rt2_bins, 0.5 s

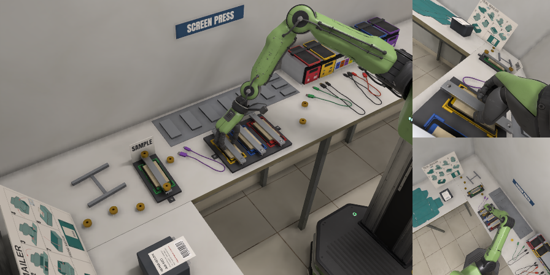R 518 -440 41, -1 3 -100, 100 1 -1, 28, tips 15 25 125, 23 68 125, 6 69 125, -11 43 55. Base. Camera 1148 434 1128, -37 -61 -70, -85 53 -1

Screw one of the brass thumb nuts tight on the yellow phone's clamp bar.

0 128 128 162 128 128 128 178 128 128 128 128 128 128 128 128 128 129 126 134 128 128 128
